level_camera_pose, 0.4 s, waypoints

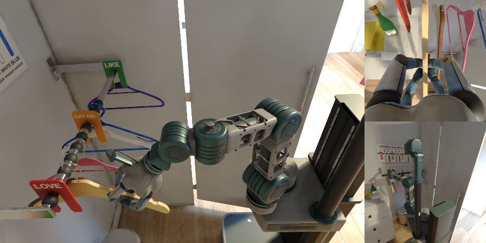R -211 571 384, -64 77 1, 56 45 70, 15, tips 0 -18 156, 16 0 156, 0 16 156, -18 0 156. Base. Camera 1767, -5 64 77, 100 8 0
R447643346436577501556545570015t500500500i500500500m500500500r500500500 B500500500

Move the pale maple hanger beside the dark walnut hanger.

R438650346435576501555546570000t500517490i471500480m500471481r529500481 B501500501
